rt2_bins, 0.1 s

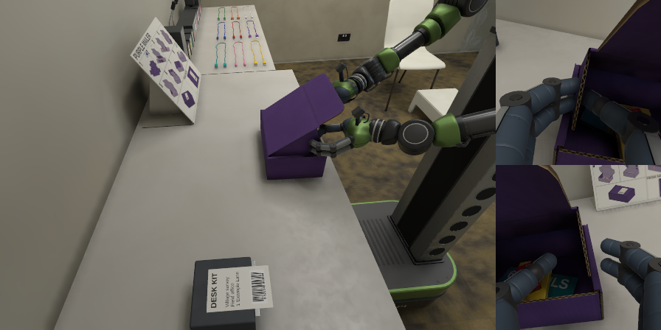R 448 -113 123, 97 -4 -24, -6 -100 -7, 46, tips 0 -32 145, 12 31 147, -12 31 147. L 482 102 117, 97 2 -24, 4 -100 8, 0, tips 0 8 143, 12 -5 142, -12 -7 145. Base. Camera 683 651 571, -3 -73 -68, -100 8 -3

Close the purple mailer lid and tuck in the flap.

0 121 130 130 118 129 134 162 128 128 128 128 128 128 128 128 128 128 128 128 128 128 128 255 128 128 128 128 128 128 128 128 128 128 128 128
